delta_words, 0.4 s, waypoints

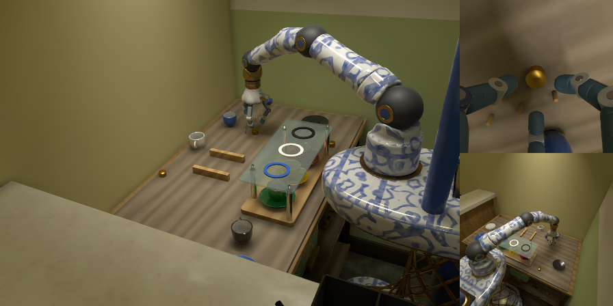R 43 768 1452, 0 100 0, -99 0 -15, 43, tips 0 -30 147, 26 15 146, -26 15 146. Base. Camera 839, -4 53 85, 100 7 0

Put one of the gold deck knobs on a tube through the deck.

R right 1 down 33 cw 1 close 8t500506499i494497499m506497499 B500500500
